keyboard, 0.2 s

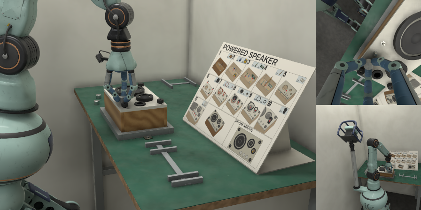R -111 365 1157, 0 100 0, 91 0 42, 15, tips 0 -15 146, 13 8 145, -14 7 146. Base. Camera 481, 0 32 95, 100 0 0

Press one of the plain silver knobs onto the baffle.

> f2 x15
